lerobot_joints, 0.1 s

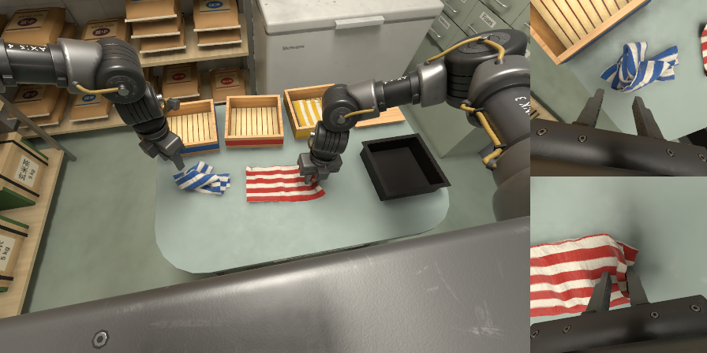R joints 79 31 -115 104 -60 -16 163, 447 -222 16, 0 4 -100, -5 -100 -4, 24. L joints 97 19 -120 97 -62 3 122, 521 169 122, 0 0 -100, -71 -70 0, 45. Torso joints 805. Camera 115 -12 683, 48 -9 -87, -18 -98 0
{"right_j1.pos": 79.0, "right_j2.pos": 31.3, "right_j3.pos": -115.2, "right_j4.pos": 103.9, "right_j5.pos": -59.7, "right_j6.pos": -15.7, "right_j7.pos": 163.1, "right_grip.pos": 22, "left_j1.pos": 96.5, "left_j2.pos": 19.2, "left_j3.pos": -120.1, "left_j4.pos": 97.2, "left_j5.pos": -61.6, "left_j6.pos": 2.7, "left_j7.pos": 121.9, "left_grip.pos": 41, "t1.pos": 804.9}

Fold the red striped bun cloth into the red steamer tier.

{"right_j1.pos": 80.1, "right_j2.pos": 31.5, "right_j3.pos": -114.8, "right_j4.pos": 105.1, "right_j5.pos": -60.9, "right_j6.pos": -15.2, "right_j7.pos": 164.1, "right_grip.pos": 22, "left_j1.pos": 96.5, "left_j2.pos": 19.2, "left_j3.pos": -120.1, "left_j4.pos": 97.2, "left_j5.pos": -61.6, "left_j6.pos": 2.7, "left_j7.pos": 121.9, "left_grip.pos": 41, "t1.pos": 805.0}
